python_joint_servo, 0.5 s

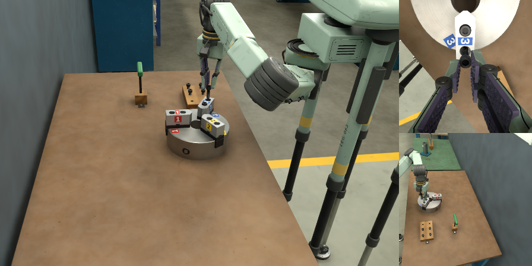R joints -57 107 58 133 55 100 -144, 502 -79 996, 0 0 -100, 87 -50 0, 14. Torso joints 619. Base. Camera 745 1013 1544, -16 -82 -55, -99 16 5
arm.servo_j([-0.992, 1.868, 1.013, 2.318, 0.968, 1.746, -2.515])
arm.gripper.move(0.014)
torso.move(0.619)
base.move(0.000, 0.000, 0.000)

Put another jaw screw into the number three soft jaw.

arm.servo_j([-0.994, 1.859, 1.031, 2.335, 0.987, 1.732, -2.518])
arm.gripper.move(0.010)
